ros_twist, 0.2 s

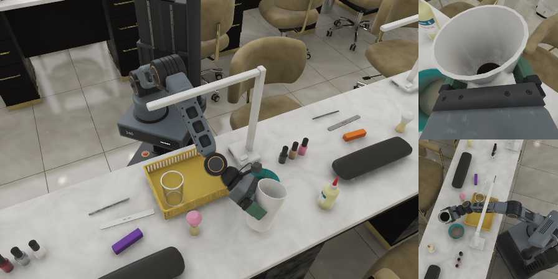R 457 586 112, 21 90 -37, 94 -9 32, 84. Camera 1021 594 973, -65 -21 -73, -33 94 2

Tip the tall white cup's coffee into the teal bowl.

twist: {linear: {x: -0.026, y: -0.070, z: -0.003}, angular: {x: -0.19, y: -0.51, z: 0.22}}
gripper: {position: 0.074}
